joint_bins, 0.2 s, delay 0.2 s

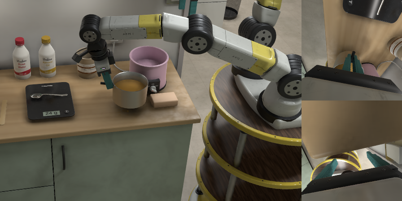R joints 1 -15 -3 120 -10 75 -1, 366 -233 282, 0 0 -100, 0 -100 0, 110. L joints -14 63 3 38 0 95 14, 704 -41 109, -27 -12 -96, -4 -99 13, 9. Camera 996 1455 1173, -23 -77 -60, -97 24 7

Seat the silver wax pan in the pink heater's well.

128 128 128 128 128 128 128 255 129 124 127 128 129 132 133 0
